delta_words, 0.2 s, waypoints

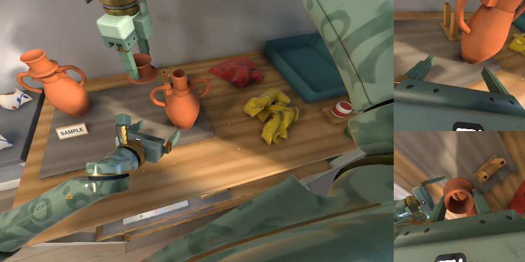R -138 254 359, -1 100 1, 26 0 96, 56. L -117 421 281, 25 49 84, 96 0 -29, 110. Base. Camera 490, 0 84 55, 100 0 0

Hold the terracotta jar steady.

R right 49 up 22 near 3 tipnear 1 ccw 10 tipright 1 close 10 L right 40 down 11 away 22 tipaway 1 cw 3 tipright 1 B500500500
